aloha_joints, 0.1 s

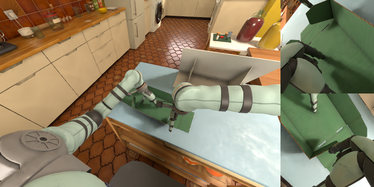R joints 99 31 -90 107 105 -88 121, 383 27 81, -46 -3 -89, 88 5 -46, 61, tips 13 -11 103, 13 88 104, 5 37 62. L joints 35 29 -11 91 105 -114 -23, 483 178 9, 0 1 -100, -3 100 1, 62, tips 13 11 103, 13 -90 103, 5 -37 62. Torso joints 224. Base. Camera 141 39 544, 56 33 -76, 44 -90 -6
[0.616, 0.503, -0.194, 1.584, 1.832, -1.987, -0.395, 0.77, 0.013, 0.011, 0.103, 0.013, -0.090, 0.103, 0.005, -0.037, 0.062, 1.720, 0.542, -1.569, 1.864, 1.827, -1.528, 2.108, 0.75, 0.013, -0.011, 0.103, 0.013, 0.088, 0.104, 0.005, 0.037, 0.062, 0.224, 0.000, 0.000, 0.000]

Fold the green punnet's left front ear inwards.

[0.620, 0.493, -0.217, 1.569, 1.791, -1.991, -0.394, 0.58, 0.012, 0.008, 0.103, 0.015, -0.084, 0.105, 0.005, -0.037, 0.062, 1.749, 0.612, -1.560, 1.933, 1.868, -1.540, 2.109, 0.76, 0.013, -0.011, 0.103, 0.014, 0.089, 0.104, 0.005, 0.037, 0.063, 0.223, 0.000, 0.000, 0.000]
